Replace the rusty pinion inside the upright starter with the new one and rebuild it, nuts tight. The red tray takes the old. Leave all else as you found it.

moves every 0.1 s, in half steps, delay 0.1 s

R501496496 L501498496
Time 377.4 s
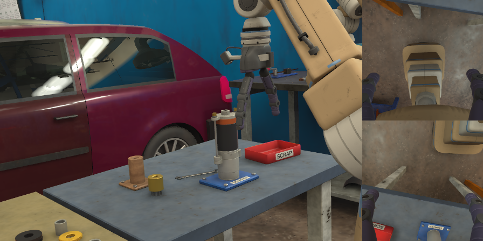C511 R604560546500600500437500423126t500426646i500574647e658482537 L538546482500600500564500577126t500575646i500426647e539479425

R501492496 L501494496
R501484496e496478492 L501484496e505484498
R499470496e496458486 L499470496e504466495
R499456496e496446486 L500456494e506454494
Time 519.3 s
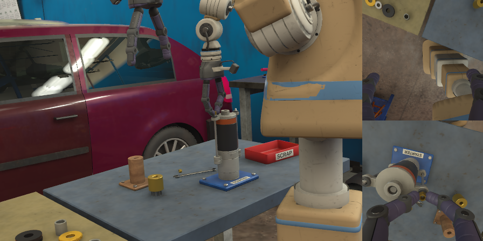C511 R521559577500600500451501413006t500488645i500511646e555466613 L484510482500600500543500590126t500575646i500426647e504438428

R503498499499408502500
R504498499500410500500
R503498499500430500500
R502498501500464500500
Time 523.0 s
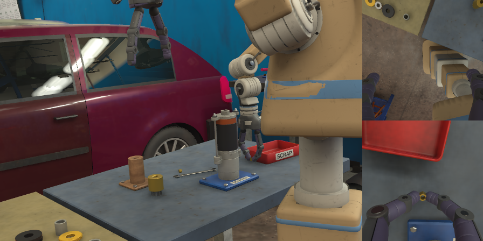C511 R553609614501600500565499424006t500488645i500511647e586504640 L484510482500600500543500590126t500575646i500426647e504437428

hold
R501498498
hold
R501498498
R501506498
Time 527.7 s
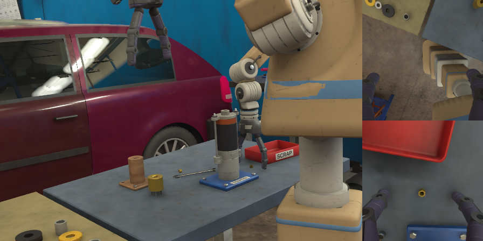C511 R553611614500600500565500424115t500433648i500565650e586506639 L484510482500600500543500590126t500575646i500426647e504437428

hold
hold
R496482492t500510501i500491500
R492460487t500513500i500488500
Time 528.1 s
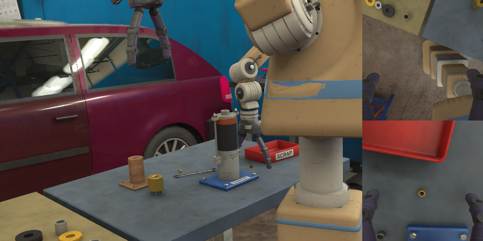C511 R553610614500600500565500424126t500426646i500573647e585505639 L484510482500600500543500590126t500575646i500426647e504437428

R486432480i500489499
R482408474t500507499i500490500
R478398471t500505499i500489500
R477394469t500505500i500488500e476434491
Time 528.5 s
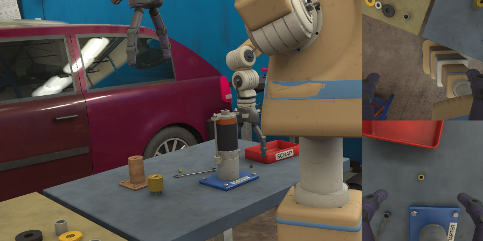C511 R549595610500600500565500424101t500441646i500558647e584496639 L484510482500600500543500590126t500575646i500426647e504437428

R473396463t500506500i500489500e466430483
R467398454t500507500i500489496e458422474
R459416443t500508500i500488491e445428463
R448426433t500508500i500487485e434434453
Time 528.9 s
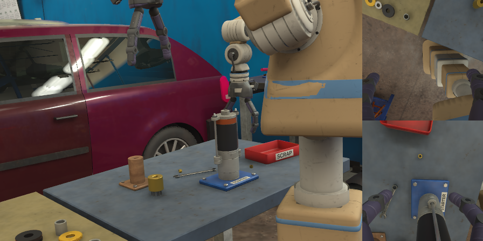C511 R542574602499600500565501424078t500449646i500543645e575481634 L484510482500600500543500590126t500575646i500426647e504437429

R441434426t500508497i500488488e430434441
R440440424t500508494i500489493e434440436
R443446427t500508491i500494499e442456437
R443452429t500511487i500501500e447468439
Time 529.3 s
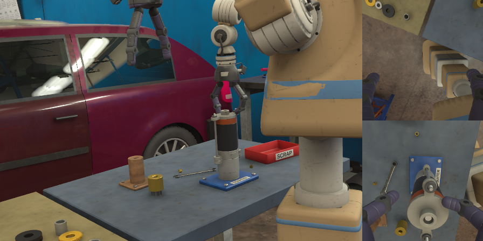C511 R530560587500600501565500424054t500459642i500530632e561468621 L484510482500600500543500590126t500575646i500426647e504437429

R459474447t500511489
R475492468t500508494
R492500487t500506498
Rt500505500
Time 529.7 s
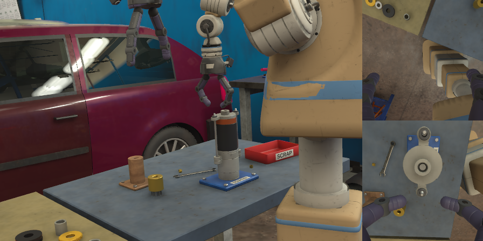C511 R521556577501600501565500424045t500472630i500533633e555466614 L484510482500600500543500590126t500575646i500426647e504437428

Rt500505500
R502498501t500505499i500498499
Rt500502500i500497498
R503498499t500501500i500488498
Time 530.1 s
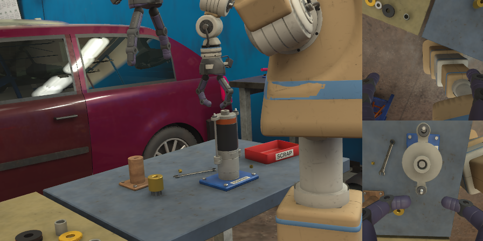C511 R521556577500600500565500424038t500478630i500533632e555466614 L484510482500600500543500590126t500575646i500426647e504437428

hold
Ri500495500
Rt500497500i500499500
Rt500500499i500497498
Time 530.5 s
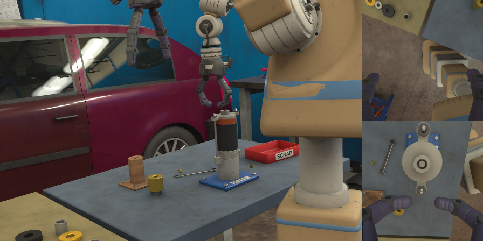C511 R521556577500600500565500424028t500477630i500522630e555466614 L484510482500600500543500590126t500575646i500426647e504437428

Rt500498500i500499500
Rt500501499i500495498
Rt500501500i500499500
Rt500503499i500496499
R504498501t500501500i500500501
Rt500500501i500501501
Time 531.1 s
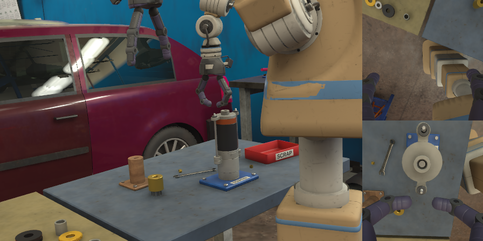C511 R522556577500600500565500424024t500479629i500519629e555466614 L484510482500600500543500590126t500575646i500426647e504437428

Rt500500501
hold
hold
R503508499
R503520499
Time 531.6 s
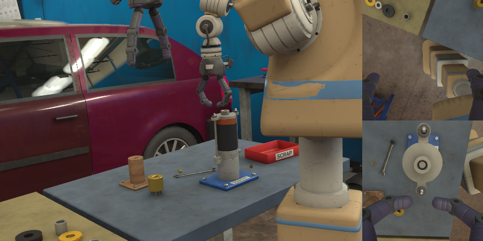C511 R522557577500600500565500424025t500478630i500520630e555467614 L484510482500600500543500590126t500575646i500426647e504437428

R502526501
R500526500
R501520498
R503512499
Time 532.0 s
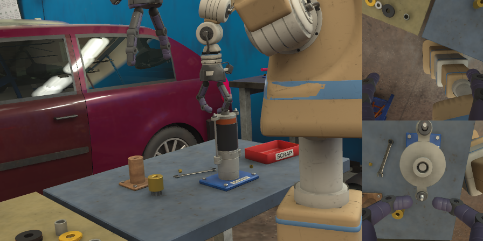C511 R521563577501600500565500424025t500478630i500521630e553471614 L484510482500600500543500590126t500575646i500426647e504437428

hold
R503500499
hold
hold
Rt500505500i500495500
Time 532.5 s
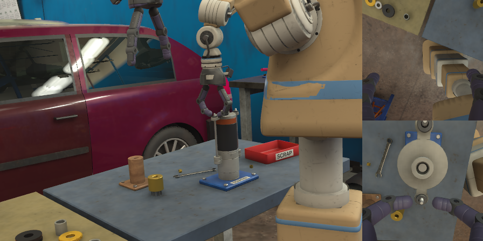C511 R521564577500600500565500424025t500479630i500520630e553471614 L484510482500600500543500590126t500575646i500426647e504437428

hold
Rt500505500
Rt500503500i500495500
Rt500502500i500495500
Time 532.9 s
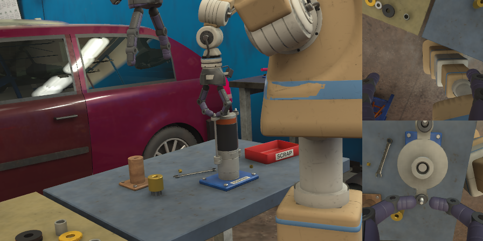C511 R521564577500600500565500424014t500484630i500515630e553471614 L484510482500600500543500590126t500575646i500426647e504437428

Rt500503500i500495500
Rt500503500i500495500
Rt500500499i500499499
Rt500501498i500496497
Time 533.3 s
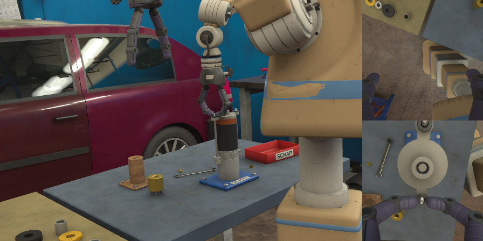C511 R521564577500600500565500424010t500486630i500512631e553471614 L484510482500600500543500590126t500575646i500426647e504437428

Rt500502498i500495497
Rt500503499i500495498
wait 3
R504498501
R504494501
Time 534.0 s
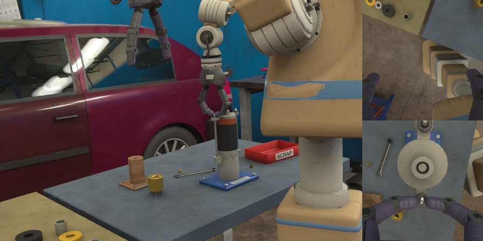C511 R521564577500600500565500424009t500485630i500511630e553471614 L484510482500600500543500590126t500575646i500426647e504437428

R502492501
R503488499
R503482499
R503480499
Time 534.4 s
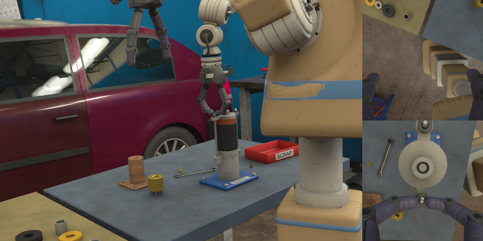C511 R522562577500600500565500424009t500486630i500511630e553470614 L484510482500600500543500590126t500575646i500426647e504437428

hold
R502494501
hold
hold
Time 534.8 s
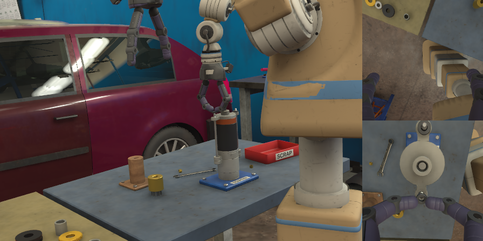C511 R521560577500600500565500424009t500486630i500511630e554469614 L484510482500600500543500590126t500575646i500426647e504437428

R504482499
R504468506
R514464533
R525468562
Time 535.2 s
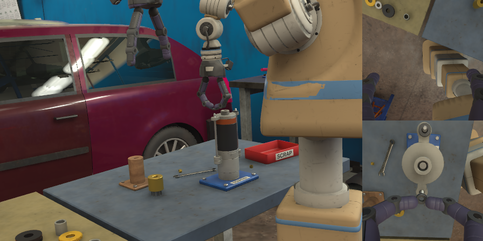C511 R522555580500600500565500424009t500486630i500511630e557466616 L484510482500600500543500590126t500575646i500426647e504437428

R533482586e565492549
R536494596e571492546
R537500598e571494540
R535508593e563506537
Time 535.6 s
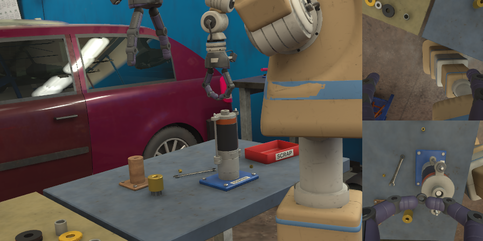C511 R529553600500600499565500424009t500486630i500511630e573465626 L484510482500600500543500590126t500575646i500426647e504437428

R531532581e545526535
R525556568e528548535
R521578554e513558530
R517588542502500501500e505556523
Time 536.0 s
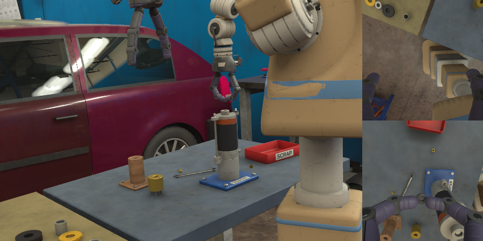C511 R534562614500600499565499424009t500485630i500511630e581474634 L484510482500600500543500590126t500575646i500426647e504437428

R515590535e502560520
R513592534e505570521
R515596535e505574517
R515594535e508572513
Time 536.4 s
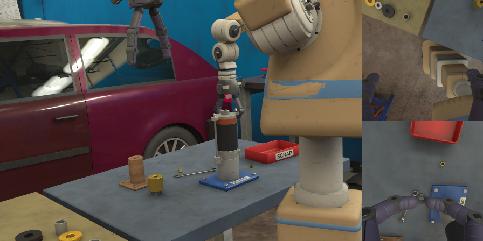C511 R538586624501600499565499424009t500485630i500511630e582488638 L484510482500600500543500590126t500575646i500426647e504437428

R513592534e504570508
R513592534e504566501
R511580529e504558499
R509568522
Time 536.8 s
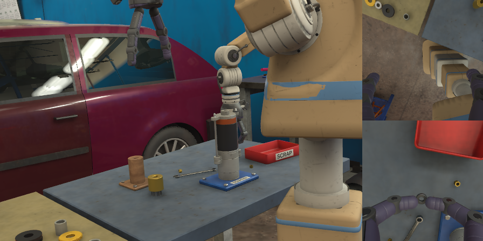C511 R540604631501600499565499424009t500485630i500511630e582502639 L484510482500600500543500590126t500575646i500426647e504437428

R506550513
R502532505
R502514501
hold
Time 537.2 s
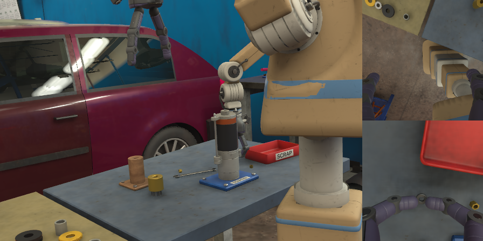C511 R541614634500600500565500424009t500485630i500511630e582507638 L484510482500600500543500590126t500575646i500426647e504437428

hold
hold
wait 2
R499496496
hold
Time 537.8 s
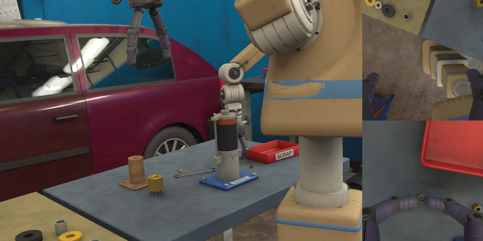C511 R541614634500600500565500424009t500485630i500511630e582507638 L484510482500600500543500590126t500575646i500426647e504437428

hold
hold
R501504498
R501512498
R501512498
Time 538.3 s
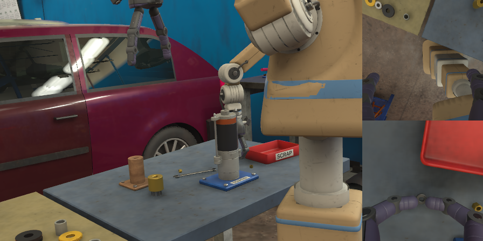C511 R541615634500600500565500424009t500485630i500511630e581508638 L484510482500600500543500590126t500575646i500426647e504437428

R501508496
hold
hold
hold
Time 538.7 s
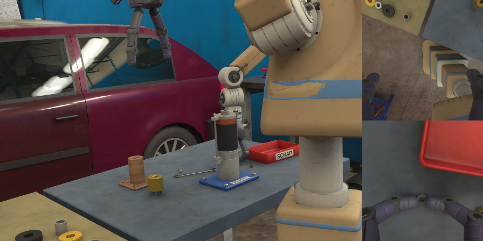C511 R541617633500600500565500424009t500486630i500511630e581509638 L484510482500600500543500590126t500575646i500426647e504437428

Ri500496498
Rt500501500i500499500
Rt500499500i500501500
Rt500496500i500503500
Rt500494500i500506500
Rt500494500i500509500
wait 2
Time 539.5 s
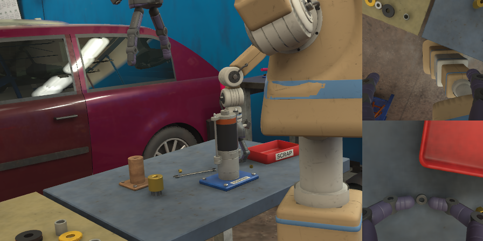C511 R541617633500600500565500424022t500479630i500518630e581509638 L484510482500600500543500590126t500575646i500426647e504437428

hold
hold
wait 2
R501480498
R501460496
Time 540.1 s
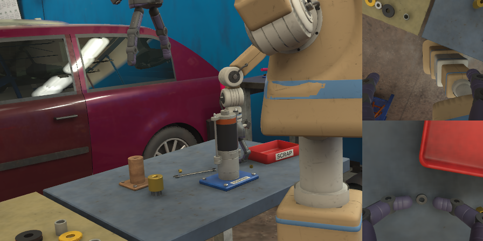C511 R541617633500600500565500424026t500478630i500521630e581508638 L484510482500600500543500590126t500575646i500426647e504437428

R502434484
R500412470
R499402461
R500400453e503448503
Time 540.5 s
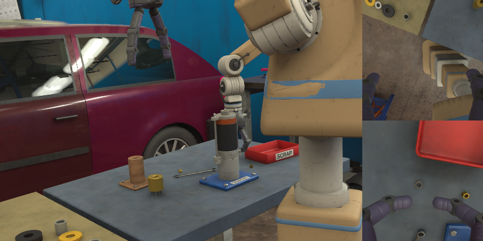C511 R541602629499600500565501424026t500478630i500521630e585500640 L484510482500600500543500590126t500575646i500426647e504437428

R499400449e498448499
R499400449e493446495
R499400449e485440488
R497400448e485424484
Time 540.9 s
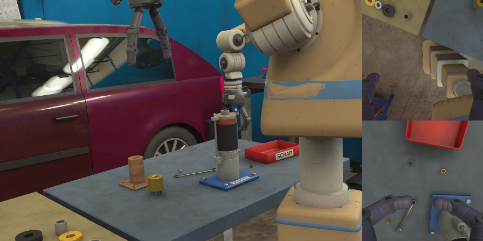C511 R540578618499600500565501424026t500478630i500521630e585488639 L484510482500600500543500590126t500575646i500426647e504437428

R498400446e485418478
R500402445e487416472
R500410434e482424468
R498432423e473434463
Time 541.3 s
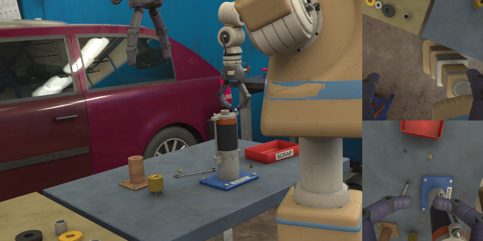C511 R540560608499600501565501424026t500478630i500521630e583471633 L484510482500600500543500590126t500575646i500426647e504437428

R497468420e462452463
R498502429e454478469
R500520453e461500484
R501526479
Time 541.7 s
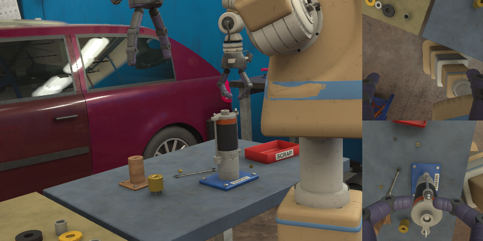C511 R539556593500600501565501424026t500478630i500521630e574465627 L484510482500600500543500590126t500575646i500426647e504437429

R502516494
hold
R503498499
hold
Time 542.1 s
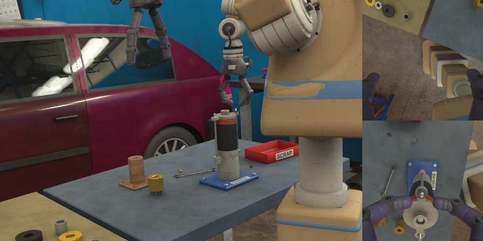C511 R539559592500600500565500424026t500478630i500521630e573466627 L484510482500600500543500590126t500575646i500426647e504437428

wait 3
R503498499
hold
hold
R503504499
R503512499
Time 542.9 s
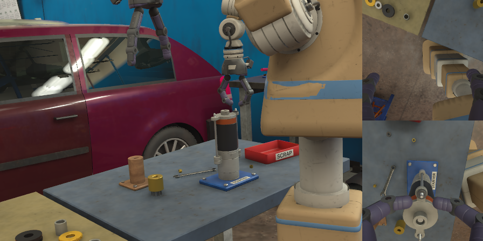C511 R539560592500600500565500424026t500478630i500521630e573466627 L484510482500600500543500590126t500575646i500426647e504437428

R501516498
R501514498
R503510499
R503506499
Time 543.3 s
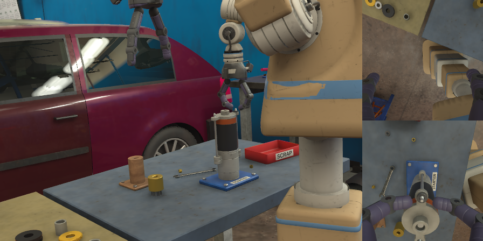C511 R539563592500600500565500424026t500478630i500521630e571469628 L484510482500600500543500590126t500575646i500426647e504437428

R503502499
hold
hold
Rt500507500i500495500
hold
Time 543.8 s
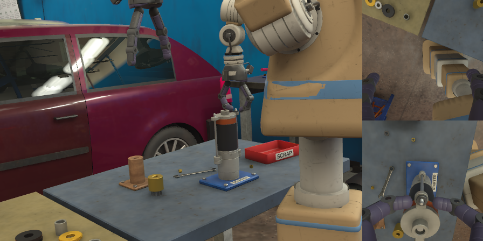C511 R539564592500600500565500424026t500478630i500521630e571469628 L484510482500600500543500590126t500575646i500426647e504437428

Ri500495500
Rt500503500i500495500
Ri500495500
Rt500502500i500495500
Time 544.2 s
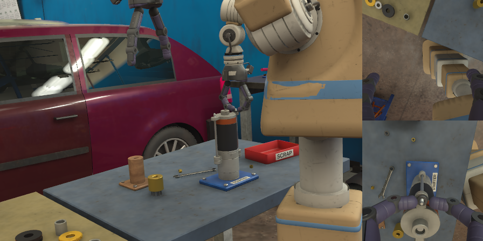C511 R539564592500600500565500424013t500485630i500515631e571469628 L484510482500600500543500590126t500575646i500426647e504437428

Rt500497500i500495500
Rt500500499i500498499
Rt500503498i500496497
hold
